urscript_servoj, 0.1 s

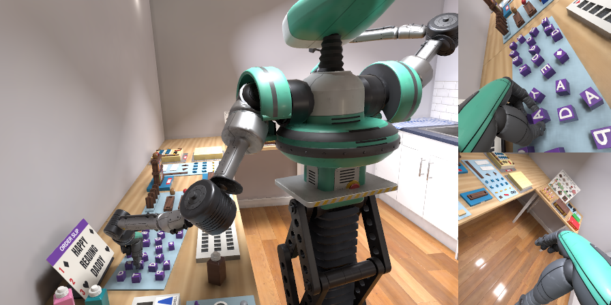R joints -3 125 28 121 105 -63 47, 413 -241 526, 0 0 -100, 100 0 0, 96, tips 15 -12 123, 21 106 124, 4 106 125, -13 107 122, -28 104 102. L joints -42 32 42 86 84 -53 -64, 197 571 32, 0 0 -100, -99 17 0, 6, tips 15 -31 124, 16 -61 125, 6 -43 72, -10 -40 63, -21 -39 57. Torso joints 454. Base. Camera -696 509 606, 93 -28 -25, -30 -95 -5
servoj([-0.0577, 2.1732, 0.4869, 2.1166, 1.8288, -1.0914, 0.8285]) # right
rq_move(0) # right
set_thumb([0.015, -0.012, 0.123]) # right
set_index([0.021, 0.106, 0.124]) # right
set_middle([0.004, 0.106, 0.125]) # right
set_ring([-0.013, 0.107, 0.122]) # right
set_little([-0.028, 0.104, 0.102]) # right
servoj([-0.7250, 0.5560, 0.7260, 1.5028, 1.4650, -0.9191, -1.1214]) # left
rq_move(238) # left
set_thumb([0.015, -0.031, 0.124]) # left
set_index([0.016, -0.061, 0.125]) # left
set_middle([0.006, -0.043, 0.072]) # left
set_ring([-0.010, -0.040, 0.063]) # left
set_little([-0.021, -0.039, 0.057]) # left
set_torso([0.454])
set_base([0.000, 0.000, 0.0000])

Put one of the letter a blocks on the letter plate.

servoj([-0.0568, 2.1720, 0.4861, 2.1171, 1.8284, -1.0918, 0.8281]) # right
servoj([-0.7714, 0.5558, 0.7630, 1.5855, 1.4526, -0.9379, -1.0577]) # left
rq_move(255) # left
set_thumb([0.016, -0.042, 0.121]) # left
set_index([0.017, -0.052, 0.122]) # left
set_middle([0.006, -0.043, 0.070]) # left
set_ring([-0.010, -0.040, 0.060]) # left
set_little([-0.020, -0.040, 0.055]) # left
set_base([0.000, 0.000, 0.0001])
